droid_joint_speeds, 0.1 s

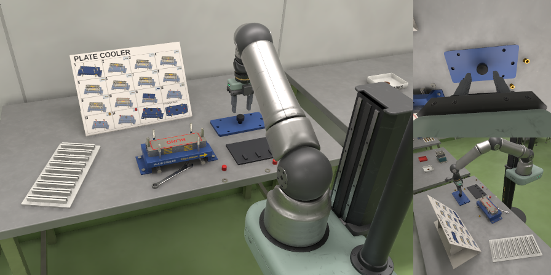R joints 91 59 -21 67 21 58 -25, -99 -643 80, 0 1 -100, -100 -1 0, 50. Torso joints 573. Camera 461 558 856, -27 -77 -57, -95 32 2

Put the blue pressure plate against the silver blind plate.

[0.00, 0.02, 0.00, -0.01, 0.00, -0.01, 0.00, 0.55, -0.001]
